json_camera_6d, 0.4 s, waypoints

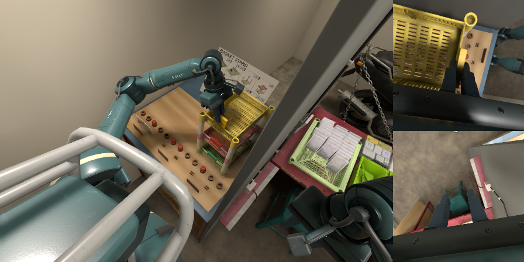R 210 208 388, -6 58 81, -59 -68 44, 32. L 86 -48 692, 19 75 63, -72 55 -43, 9. Base. Camera 897, 5 -58 -82
{"right": {"position": [0.210, 0.208, 0.388], "rotation": [-0.807, 0.454, -0.377, -0.587, -0.678, 0.441], "gripper": 0.032}, "left": {"position": [0.086, -0.048, 0.692], "rotation": [0.667, 0.372, -0.645, -0.719, 0.549, -0.427], "gripper": 0.009}, "base": [0.000, 0.000, 0.000]}

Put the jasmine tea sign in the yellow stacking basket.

{"right": {"position": [0.210, 0.208, 0.388], "rotation": [-0.808, 0.455, -0.373, -0.586, -0.679, 0.442], "gripper": 0.032}, "left": {"position": [0.088, -0.040, 0.697], "rotation": [0.667, 0.372, -0.645, -0.719, 0.549, -0.427], "gripper": 0.000}, "base": [-0.001, 0.000, 0.000]}
